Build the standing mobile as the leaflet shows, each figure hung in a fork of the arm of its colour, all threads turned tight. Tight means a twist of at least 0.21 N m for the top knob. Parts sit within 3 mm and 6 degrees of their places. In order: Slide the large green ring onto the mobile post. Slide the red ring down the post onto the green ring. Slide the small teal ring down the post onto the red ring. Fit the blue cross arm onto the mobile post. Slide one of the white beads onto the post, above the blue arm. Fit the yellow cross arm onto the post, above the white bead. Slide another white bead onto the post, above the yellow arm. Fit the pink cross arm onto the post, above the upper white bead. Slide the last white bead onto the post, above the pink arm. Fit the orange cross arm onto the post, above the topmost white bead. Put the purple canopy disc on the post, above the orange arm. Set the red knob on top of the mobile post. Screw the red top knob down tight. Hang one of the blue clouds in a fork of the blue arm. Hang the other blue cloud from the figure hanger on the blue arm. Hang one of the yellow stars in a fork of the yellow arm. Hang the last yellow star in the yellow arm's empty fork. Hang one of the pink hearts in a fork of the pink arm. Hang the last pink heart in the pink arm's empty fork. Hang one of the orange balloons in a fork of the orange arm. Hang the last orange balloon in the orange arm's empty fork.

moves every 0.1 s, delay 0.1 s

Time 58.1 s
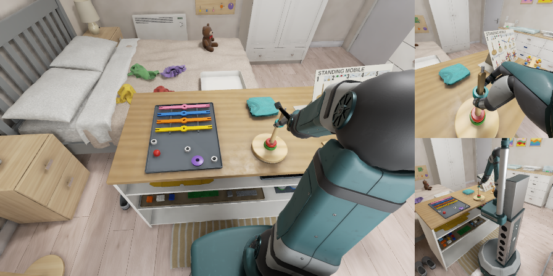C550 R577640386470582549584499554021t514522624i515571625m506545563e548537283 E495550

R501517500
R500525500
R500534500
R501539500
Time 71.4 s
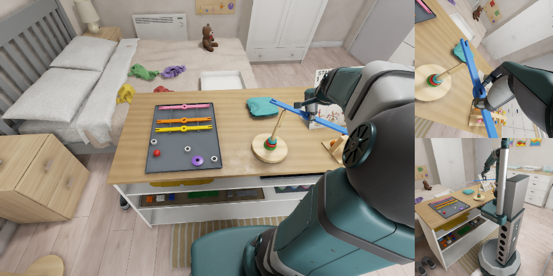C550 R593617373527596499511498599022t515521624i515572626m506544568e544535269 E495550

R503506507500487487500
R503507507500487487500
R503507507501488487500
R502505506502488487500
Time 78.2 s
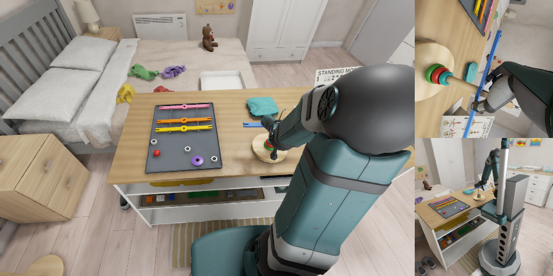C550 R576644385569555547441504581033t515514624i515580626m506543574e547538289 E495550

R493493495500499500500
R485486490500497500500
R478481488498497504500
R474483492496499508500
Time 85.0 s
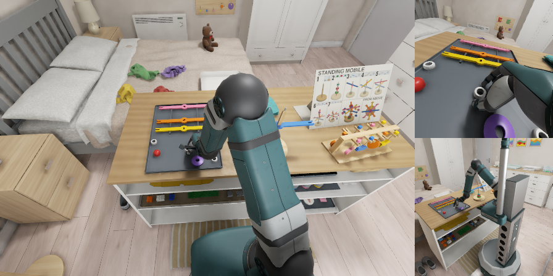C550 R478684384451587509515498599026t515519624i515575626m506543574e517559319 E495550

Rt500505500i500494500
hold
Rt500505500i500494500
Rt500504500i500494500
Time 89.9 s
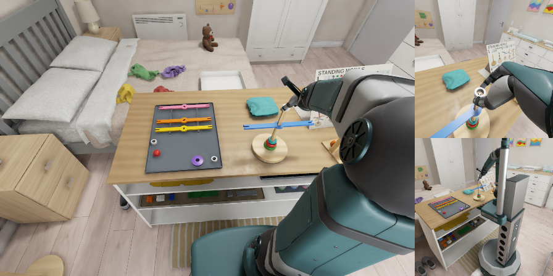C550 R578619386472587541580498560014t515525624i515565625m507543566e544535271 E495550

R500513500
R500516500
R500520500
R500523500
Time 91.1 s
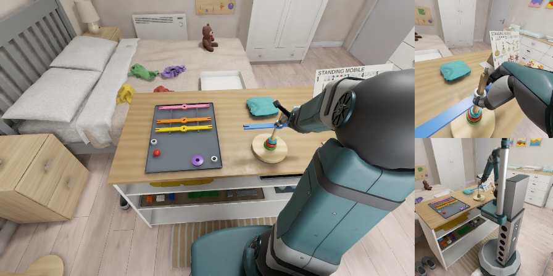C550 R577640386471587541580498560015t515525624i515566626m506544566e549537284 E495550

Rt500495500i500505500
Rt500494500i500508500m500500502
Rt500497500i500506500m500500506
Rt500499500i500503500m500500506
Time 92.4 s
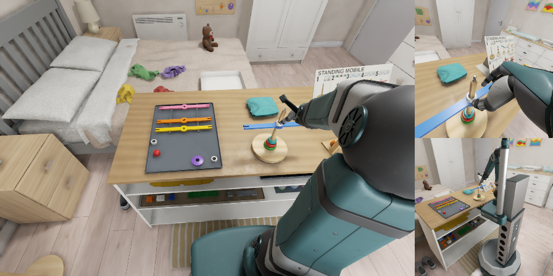C550 R580629382474588540580496560026t515519624i515575626m507544574e545535274 E495550

R483469513496486492500
R475482514496485492500
R469495514497484492500
R465503515497483492500
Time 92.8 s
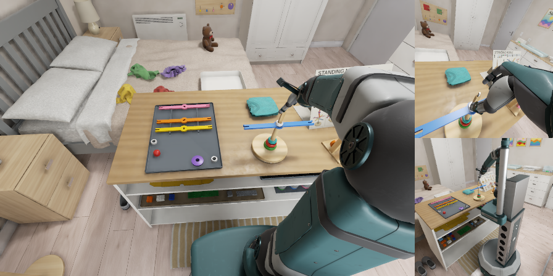C550 R575616386478593530567492573037t515511625i515583626m507544574e543535270 E495550

R463509514497483492500
R461512514498483492500
R460515513498483493500
R459518513498483493500
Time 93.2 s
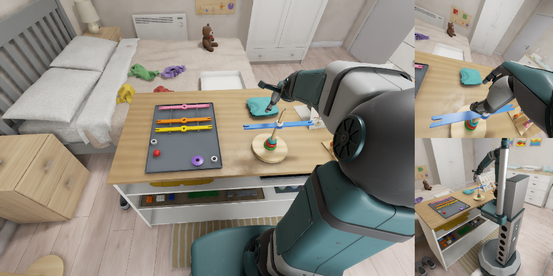C550 R561619391483596522546488588038t515511625i515583626m507544574e544535274 E495550

R458520513498483493500
R457521513499482493500
R456522513499483493500
R456523513500483493500
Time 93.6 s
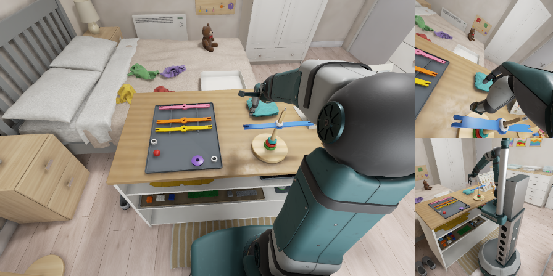C550 R545627396489598515522488597038t515511625i515583626m507544574e543536282 E495550

R455525513500482493500
R455526512500482492500
R454527512500483493500
R454527512500483493500
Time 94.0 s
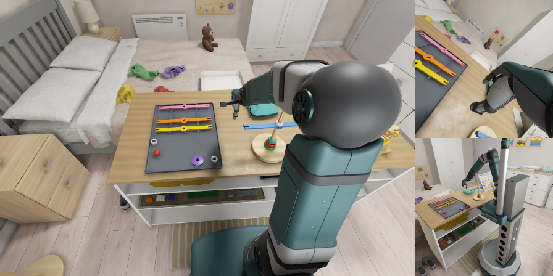C550 R528637401497599513496487599038t515511625i515583626m507544574e540539293 E495550

R453527512501483493500
R453527512501483492500
R453527512501483492500
R453528512502483492500
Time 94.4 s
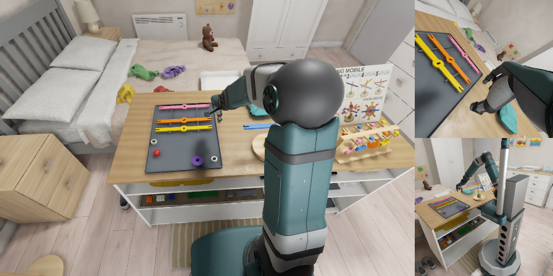C550 R510648406504599513471489595038t515511625i515583626m507544574e533545305 E495550

R453528511502483492500
R453528511502483492500
R453527511502483492500
R454527511503484492500
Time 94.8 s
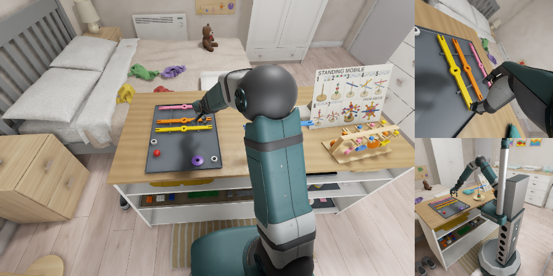C550 R492660411513598517448492585038t515511625i515583626m507544574e525553316 E495550

R456525510503484492500
R461523509503485492500
R471517507503488494500
R481511504502492496500
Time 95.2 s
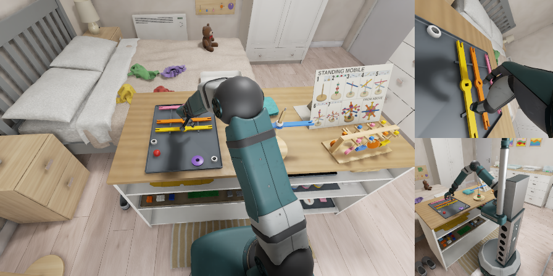C550 R475670416519595524429497571038t515511625i515583626m507544574e516564323 E495550

R490505501501496498500
hold
hold
hold
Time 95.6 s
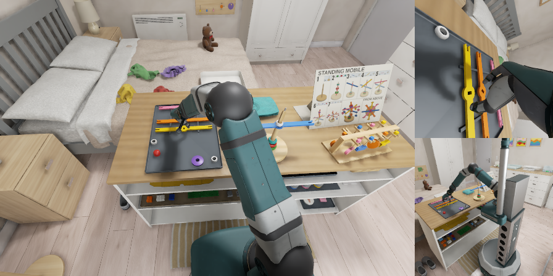C550 R470673417521594527424499565038t515511625i515583626m507544574e513567325 E495550

R500507500
R500514500
R501518500
R501517500
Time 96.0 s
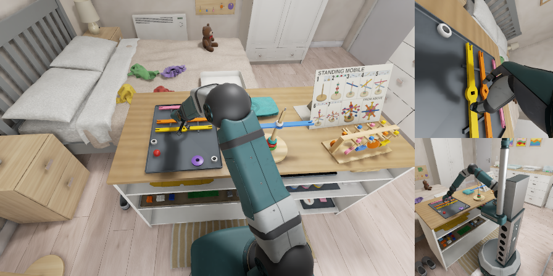C550 R470677417521594527424499565038t515511625i515583626m507544574e512569326 E495550

R500515500
R500512500
R500506500
hold
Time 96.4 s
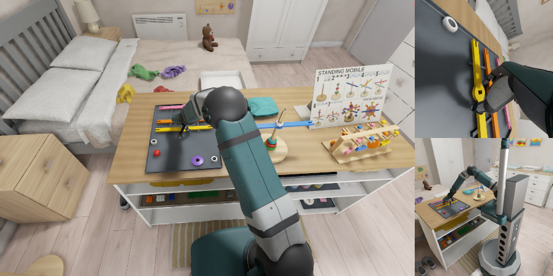C550 R470683417521594527424499565038t515511625i515583626m507544574e511572328 E495550

R500500500
Rt500506500i500495500
hold
hold
Rt500504500i500495500
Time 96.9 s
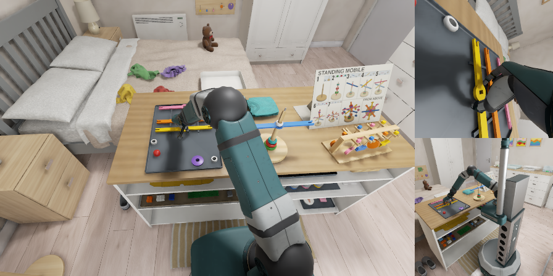C550 R470683417521594527424498565030t515516625i515578626m507544574e511572329 E495550

Rt500504500i500495500
Ri500495500
Rt500504500i500494500
Rt500504500i500494500
Rt500504500i500494500
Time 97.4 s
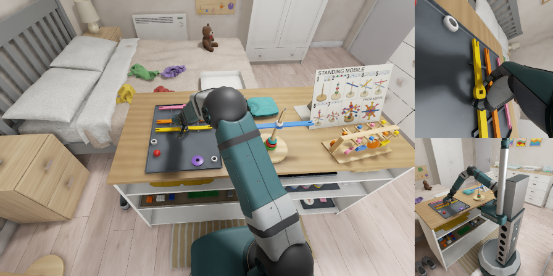C550 R470683417521594527424498565024t515520625i515573626m507544574e511572329 E495550

Rt500503499i500497499
Rt501507498i501493498m500500498
Rt501508498i501492498m500500497
Rt501509499m500500497
Rm500500497
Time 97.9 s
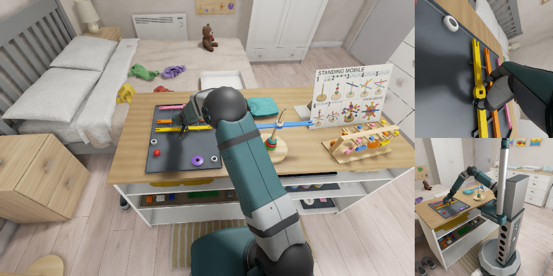C550 R470683417521594527424498565021t515521624i515570625m507544572e511572329 E495550

Rt500508499m500500497
Rm500500497
hold
R500494500t500507499i501493499m500500497
R501483500t500506499i501494499m500500497
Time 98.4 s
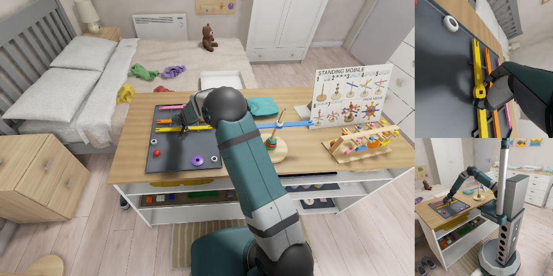C550 R470683417521594527424498565021t515521624i515570625m507544568e511572329 E495550

R506471499500501500500t500505499
R515462498500502500500i500494499
R524458498500504500500i500495499
R531457498500505500500t500505499m500500501
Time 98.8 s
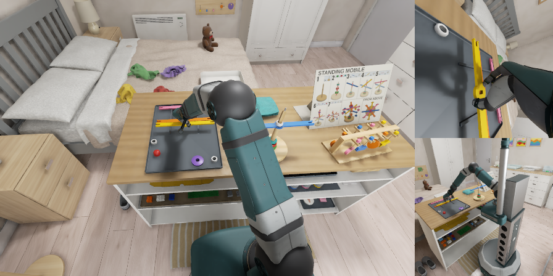C550 R474670417521594527425498566022t515521624i515570625m507544565e514566325 E495550

R537459498500506500500
R540462498500506500500t500504499m500500502
R543464498500507500500
R545466498499507500500i501496499
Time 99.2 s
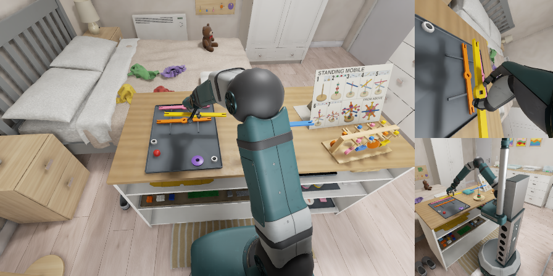C550 R488654416523594525431497572022t515520624i515570625m507544567e522555317 E495550

R545467498499508500500
R546467498500508500500
R547468499500508499500
R548469498499508499500
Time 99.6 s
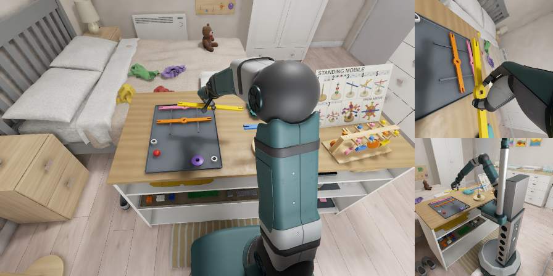C550 R506641415526594523439497580022t515520624i515570625m507544567e530547308 E495550

R548470498499508500500
R548470496500509500500
R548471494500509500500
R549473491500509500500
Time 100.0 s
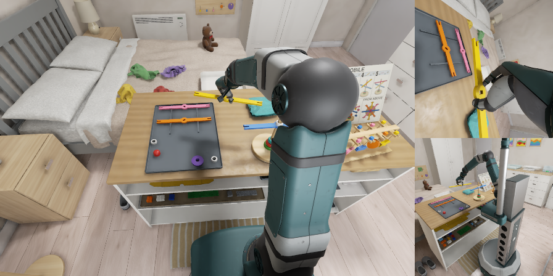C550 R525628413528594519449498586022t515520624i515570625m507544567e537543301 E495550

R549475488500509499500
R549477483500509499500
R547482478500509499500
R544488473500509500500
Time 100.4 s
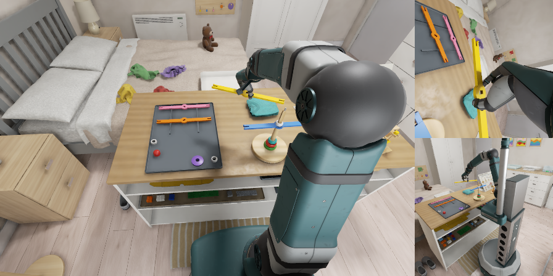C550 R544618407531594515461498592022t515520624i515570625m507544567e541539292 E495550

R536494472499508500500
R525498477499505500500
R515500486500503499500
R507501494
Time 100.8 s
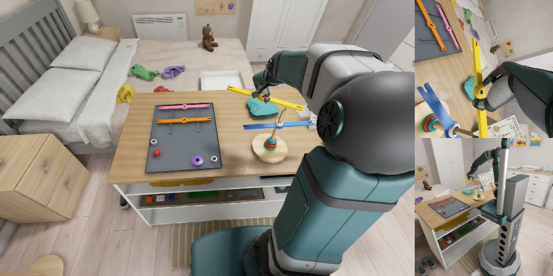C550 R556616397532594512469498595022t515520624i515570625m507544567e543536282 E495550

R503500498
R501500500499500500500
hold
hold
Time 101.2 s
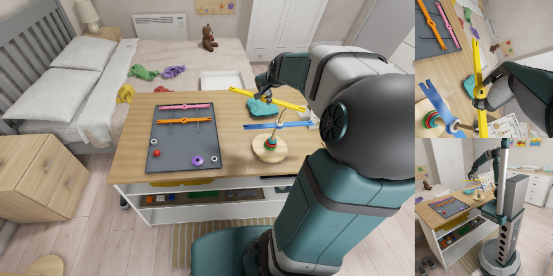C550 R557616396532594512470498595022t515520624i515570625m507544567e543536281 E495550

R502501502499503502500
R504502505499507505500
R506503509499512509500
R508504511498514511500
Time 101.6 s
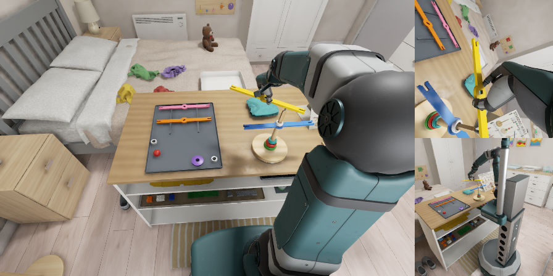C550 R558617397528596509476498597022t515520624i515570625m507544567e544536282 E495550

R509505511498516511500
R510505510499516511500
R511504509500517511500
R512504508501517511500
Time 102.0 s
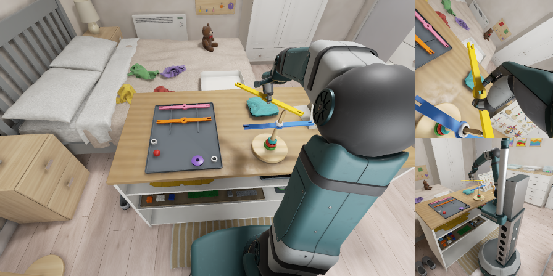C550 R561619401513599502499498600022t515520624i515571625m507544567e545538288 E495550

R512503508502517511500
R513502507502517510500
R513501506502516510500
R513500505503516510500
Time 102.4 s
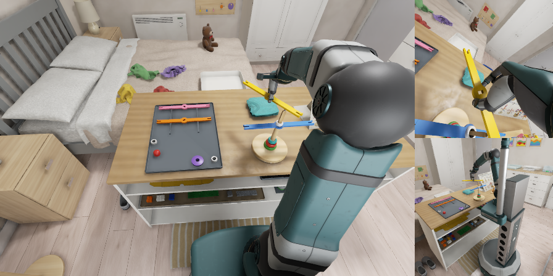C550 R566620404498600503523498597022t515520624i515571625m507544567e547539292 E495550

R514500504504517510500
R514500503505517510500
R514501502505516510500
R513500502505515509500
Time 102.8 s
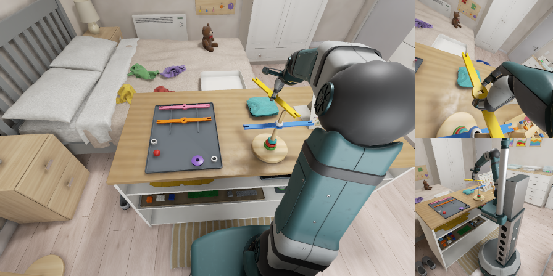C550 R570620406485598510545498589022t515520624i515571625m507544567e548540293 E495550

R511500501504512507500t501504500m500500501
R508499499503509505500
R505494494502505502500
R504489488501503501500
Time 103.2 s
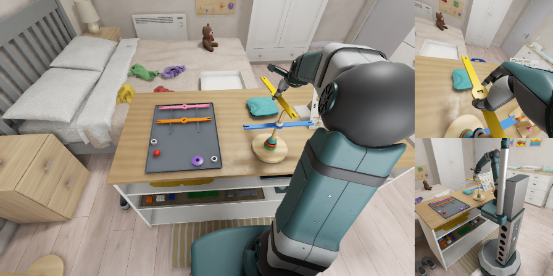C550 R574620407478596518559498581022t515520624i515570625m507544568e549539293 E495550

R504490477500502500500
R505494469500503500500
R505498465500503500500
R505499465499503500500
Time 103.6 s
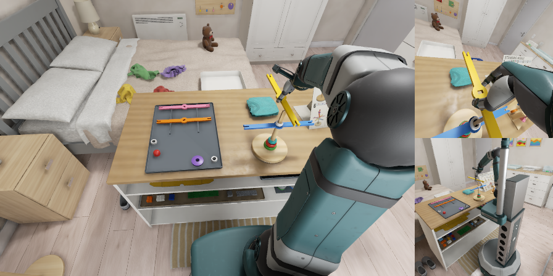C550 R575617397478596520562498579022t515520624i515570625m507544568e548537285 E495550

R505500471499503500500
R504500479
R502500489
hold
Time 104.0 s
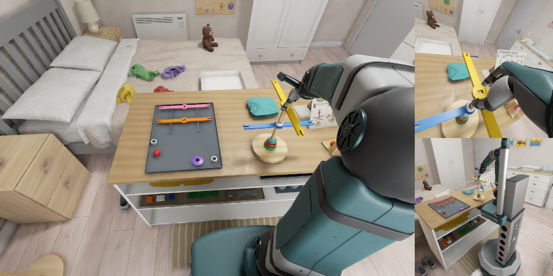C550 R577617387479596520564498576022t515520624i515570625m507544568e545535275 E495550

hold
hold
R501505500
R501510500499499499500
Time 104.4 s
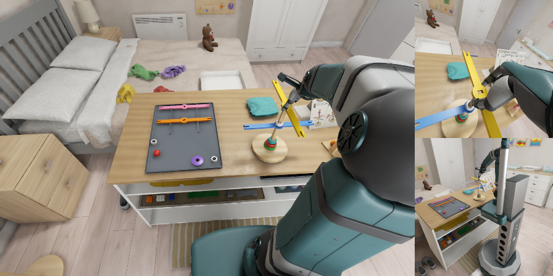C550 R577617386479596520564498576022t515520624i515570625m507544568e545535274 E495550

R501514500
R500513500
R500511500
R500509500
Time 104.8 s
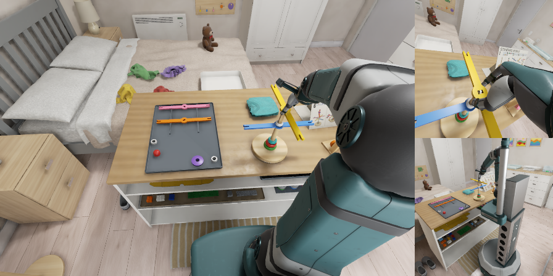C550 R577622386479596519564498577022t515520624i515570625m507544568e546535276 E495550

R500511500
R500513500
R500517500
R500521500
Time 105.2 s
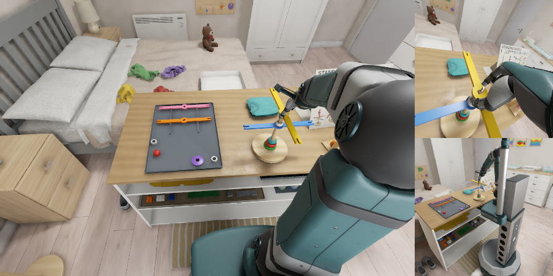C550 R577627386479596519564498577022t515520624i515570625m507544568e546536278 E495550

R500523500
R500522500
R500516500
R500511500i500497500
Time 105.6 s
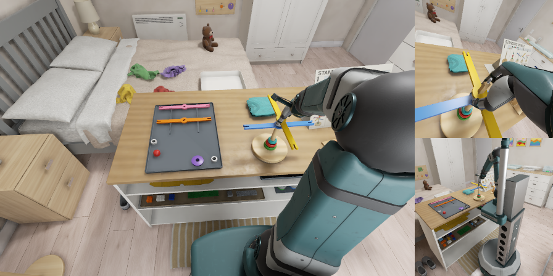C550 R577636386479596519564499577022t516520624i515570625m507544568e548537283 E495550

Rt500501500i500499500
R500502499t500499500i500501500
Rt500496500i500503500
Rt500495500i500505500
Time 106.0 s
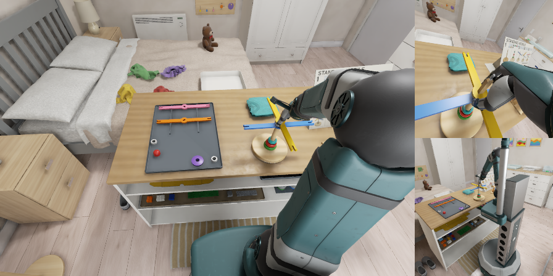C550 R577638386479596519564498577024t515519625i515572625m507544568e548537284 E495550

Rt500494500i500507500m500500503
Rt500496500i500506500m500500504
Rt500498500m500500505
hold
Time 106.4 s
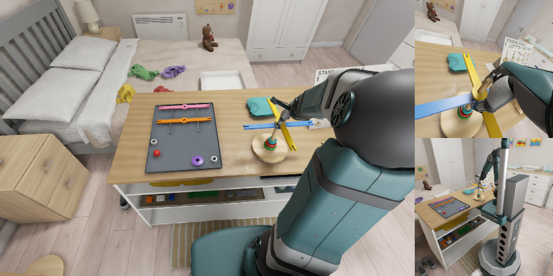C550 R577638386479596519564498577033t515514625i515579625m507544571e548537284 E495550

hold
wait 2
R507493494500502500500
R512484489500504500500
R511470489501504500500
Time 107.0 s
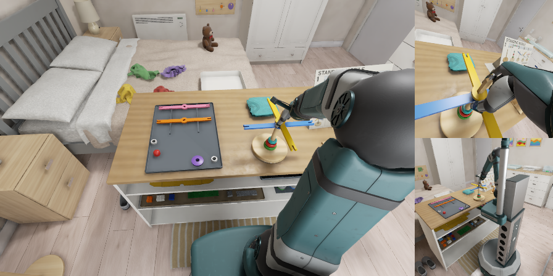C550 R578637385480596519564499577033t515514625i515579625m507544574e548537283 E495550

R505461494t500505500i500495500
R496456502500500500500i500496500
R487458508500498501500i500496500
R472470510501495501500t500504500i500497500
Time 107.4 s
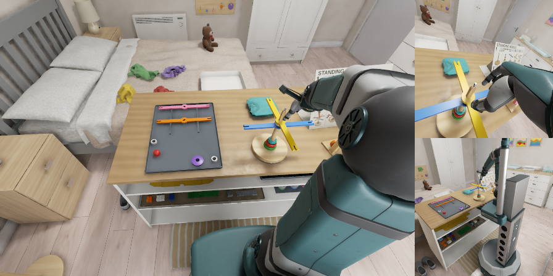C550 R580622383480596521567498574029t515517625i515576625m507544574e545535274 E495550

R458484510502492501500t500499500i500499500
R449500509501490502500t499500500
R446509508501490502500
R445515507501490502500t500501500
